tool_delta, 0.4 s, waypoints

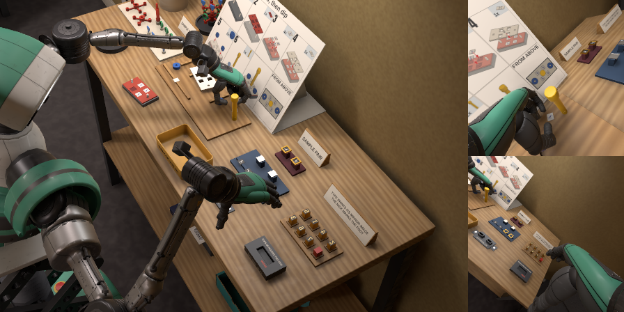R 32 1030 770, 0 100 0, 79 0 61, 96, tips 15 -12 123, 21 106 124, 4 106 125, -13 107 122, -28 104 102. L 9 1264 1326, 1 98 -18, -99 -1 -11, 12, tips 17 -28 106, 17 -66 108, 6 -43 74, -9 -40 66, -22 -39 59. Base. Camera 1292, 1 75 67, 100 -1 0

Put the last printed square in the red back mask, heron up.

R500500500 L495489522500500500501t500500500i500500500m500500500r500500500l500500500 B500500500
